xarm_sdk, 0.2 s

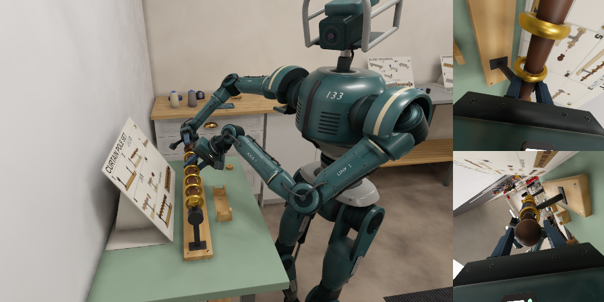R 406 -362 127, 34 94 0, -24 9 -97, 60. L 458 -232 123, 55 -49 -67, 66 -24 72, 27. Base. Camera 763 592 605, -43 -79 -43, -87 49 -1
right.set_servo_cartesian([406.0, -361.9, 126.8, -90.0, 14.7, -20.2])
right.set_gripper_position(465)
left.set_servo_cartesian([457.8, -231.5, 123.3, 133.2, 11.0, 58.7])
left.set_gripper_position(208)
base.move(0.0, 0.0, 0.0)

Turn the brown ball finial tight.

right.set_servo_cartesian([406.0, -361.7, 126.9, -90.1, -14.6, -20.4])
left.set_servo_cartesian([458.6, -230.7, 124.1, 133.1, 11.1, 58.8])
left.set_gripper_position(0)
base.move(-0.1, -0.1, 0.0)
